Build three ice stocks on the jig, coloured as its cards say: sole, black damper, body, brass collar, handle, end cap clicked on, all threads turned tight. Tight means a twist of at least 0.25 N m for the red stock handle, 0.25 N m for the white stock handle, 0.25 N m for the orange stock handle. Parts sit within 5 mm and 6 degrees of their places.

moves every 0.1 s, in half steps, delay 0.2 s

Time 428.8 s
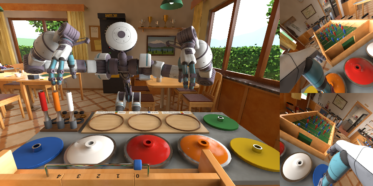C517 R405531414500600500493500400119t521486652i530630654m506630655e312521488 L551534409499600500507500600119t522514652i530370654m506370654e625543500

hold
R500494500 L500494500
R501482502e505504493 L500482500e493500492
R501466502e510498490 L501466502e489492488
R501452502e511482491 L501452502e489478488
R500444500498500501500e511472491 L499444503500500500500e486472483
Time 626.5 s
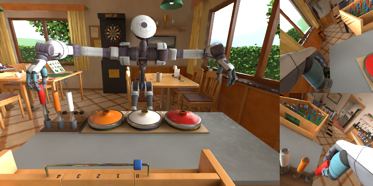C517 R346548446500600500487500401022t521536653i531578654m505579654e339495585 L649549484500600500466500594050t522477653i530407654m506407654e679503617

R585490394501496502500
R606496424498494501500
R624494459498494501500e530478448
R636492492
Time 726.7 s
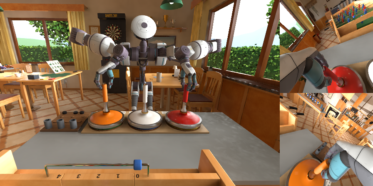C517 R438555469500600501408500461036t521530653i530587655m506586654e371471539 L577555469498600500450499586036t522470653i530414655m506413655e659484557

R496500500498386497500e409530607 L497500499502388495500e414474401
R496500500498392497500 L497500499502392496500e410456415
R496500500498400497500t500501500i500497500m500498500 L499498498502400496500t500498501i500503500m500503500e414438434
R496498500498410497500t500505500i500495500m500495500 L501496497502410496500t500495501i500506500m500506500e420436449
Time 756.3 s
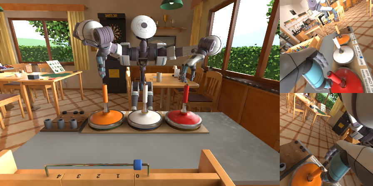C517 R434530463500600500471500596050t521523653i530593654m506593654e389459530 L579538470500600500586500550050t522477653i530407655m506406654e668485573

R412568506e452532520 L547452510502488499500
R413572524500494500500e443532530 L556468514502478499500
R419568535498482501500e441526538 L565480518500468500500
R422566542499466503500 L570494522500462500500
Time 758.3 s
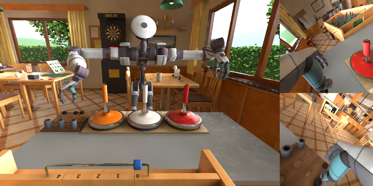C517 R355595497500600502404501472050t521523653i530593654m506593654e334506606 L642539487500600499489501599050t522477653i530407655m506406654e679507620

R460546523497438499500 L524510505502474499500
R475532512497446499500 L514506504501482497500
R489522504497458499500
R497512499497472499500 L502500499
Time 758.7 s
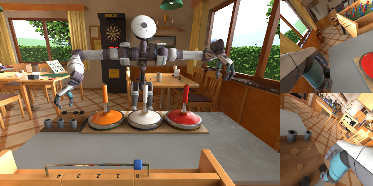C517 R346606502499600501424500435050t521523653i530593654m506593654e334510624 L649541489500600500467500595050t522477653i530407655m506406654e679508621

R499506498
hold
hold
hold
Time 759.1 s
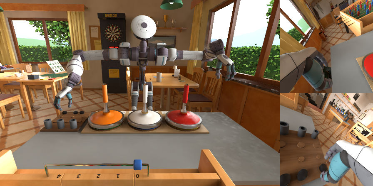C517 R345608502499600500436500423050t521523653i530593654m506593654e334511627 L649542489501600500465500594050t522477653i530407655m506406654e679507620

hold
R495510498
R493520495
R493532495
R495536496
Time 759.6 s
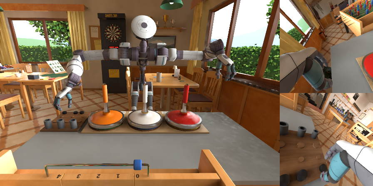C517 R344610502500600500436500423050t521523653i530593654m506593654e334511626 L649542489501600500466500594050t522477653i530407655m506406654e679507620

R497534499
R500524500t501502500i500499500m500498500
R500516500t501506500i500495500m500495500
R500510500t500509500i500492500m500492500
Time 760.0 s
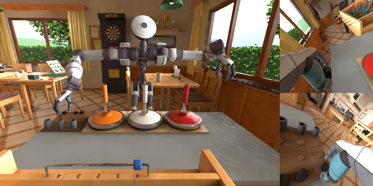C517 R343616501500600500436500423049t521523653i530593654m506593654e334510622 L649542489501600500466500594050t522477653i530407655m506406654e679507620

Rt500511500i500490500m500490500
Rt500511500i500489500m500489500
Rt500511500i500489500m500490500
Rt500504498i500498499m500499499
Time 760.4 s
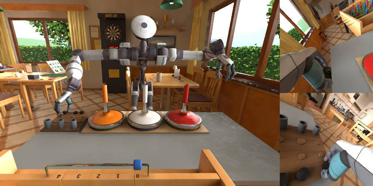C517 R343618501500600500436500423028t521534654i530582655m506582655e334510621 L649542489501600500466500594050t522477653i530407655m506406654e679507620

Rt501514495i500495497m501498497
Rt502518494i500493497m501496497
Rt501515496
R500494500t501515496i499489497m500492498
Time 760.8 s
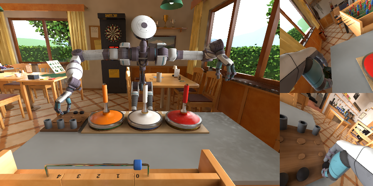C517 R343618501500600500436500423025t522536653i530581654m506583654e334510621 L649542489501600500466500594050t522477653i530407655m506406654e679507620

R500486500
R503474498
R510464497
R529450490
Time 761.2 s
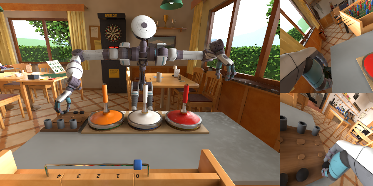C517 R343615501499600500436499423025t522536653i530580654m506582654e334510623 L649542489501600500466500594050t522477653i530407655m506406654e679507620

R546440483
R565430477t501517495
R575428474
R581426472t501519495i500487497m501491497
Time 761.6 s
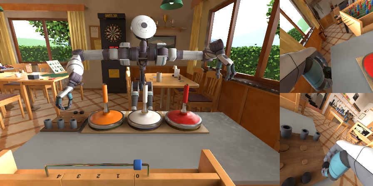C517 R352603498500600499436499423025t522536653i530580654m505582654e334509622 L649542489501600500466500594050t522477653i530407655m506406654e679507620

R583426471t501522494i500486496
R582426470502496499500t501523493i500485495m501490496
R582428470502492499500
R583430471502490499500
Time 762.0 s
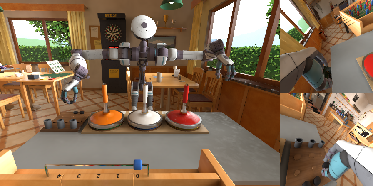C517 R368588493500600499437499423024t522536653i531579654m506581654e334507614 L649542489501600500466500594050t522477653i530407655m506406654e679507620

R583428471500486500500t501517495i499491497m500493497
R583428471500484500500t501516496i499492498m500493498
R583428471500484500500
R583428471502486499500
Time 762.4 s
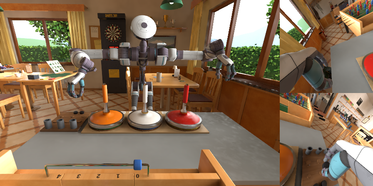C517 R385573487499600500444499417024t522536653i530580654m506582654e335505604 L649542489501600500466500594050t522477653i530407655m506406654e679507620

R582428470502486499500e514468435 Le502500499
R582428470500484500500
R582428470500484500500
R584430473502484499500
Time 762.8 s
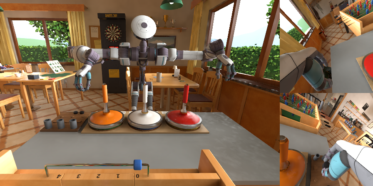C517 R402558481500600500453499412025t522536653i530580654m506582655e337499591 L649542489501600500466500594050t522477653i530407655m506406654e679507620

R584430471500484500500
R578440472500484500500e526462437
R571452476500484500500
R558466481499486498500
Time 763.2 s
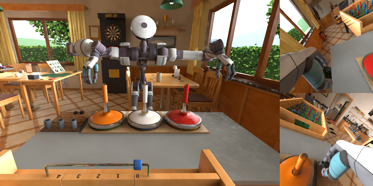C517 R419545475499600500463500407025t522536653i530580654m506582655e342492577 L649542489501600500466500594050t522477653i530407655m506406654e679507620

R545482486499486498500
R526496490502488499500t501517495i499490497m501492497
R512506493500490500500t501516496
R503508498
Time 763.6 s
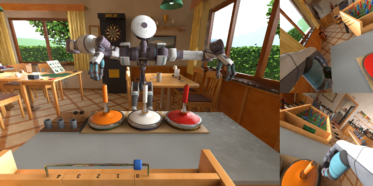C517 R429540472499600500472500404025t522536653i530580654m506582655e346489570 L649542489501600500466500594050t522477653i530407655m506406654e679507620

hold
hold
R500500500
hold
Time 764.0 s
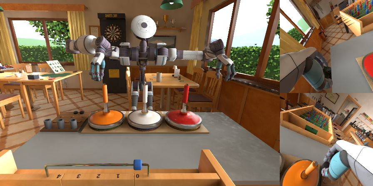C517 R429541471499600500475500403025t521536653i530580654m506582654e345489570 L649542489501600500466500594050t522477653i530407655m506406654e679507620

hold
R510502497
R522504494
R536506491
R544508489e520486463
R539510492
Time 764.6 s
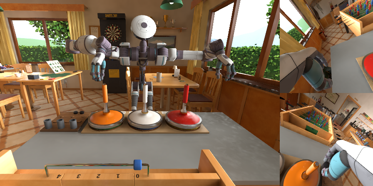C517 R432542471500600500475500403025t521536653i530580654m506582654e347489566 L649541489501600500466500594050t522477653i530407655m506406654e679507620

R527510494
R512510498
R504510500
R500510500
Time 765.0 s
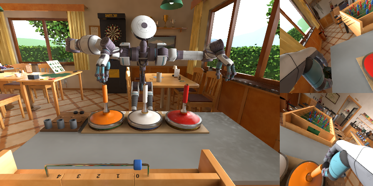C517 R439544469499600500475500403025t521536653i530580654m506582654e350487561 L649542489501600500466500594050t522477653i530407655m506406654e679508620

R500508500
R500508500
R500508500
hold
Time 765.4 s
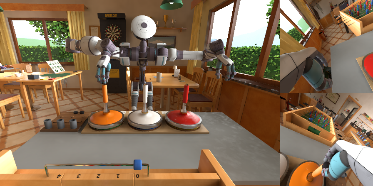C517 R439546469499600500475500403025t521536653i530580654m506582654e350488561 L649542489501600500466500594050t522477653i530407655m506406654e679508620

R500504500
hold
hold
hold
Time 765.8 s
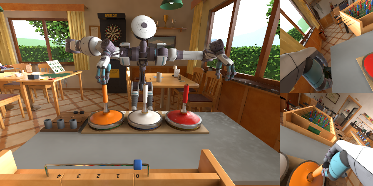C517 R439547469499600500475500403025t521536653i530580654m506582654e350488561 L649542489501600500466500594050t522477653i530407655m506406654e679508620

hold
hold
R501498502
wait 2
Rt502518495i500489497m500491497
Rt501516496i500491498m500492497
R501502502t501508498i500495499m500496499
R501504502t500499500i499500500m501500500
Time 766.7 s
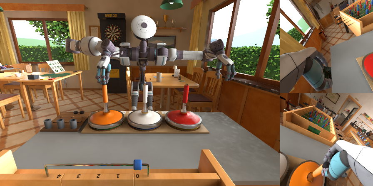C517 R439547469499600500475500403025t522536653i530580654m505582654e350488561 L649542489501600500466500594050t522477653i530407655m506406654e679508620

Ri499500500m501500500
Rt500499500i500501500m500501500
R500498500
Rt500499500i500501500m500501500
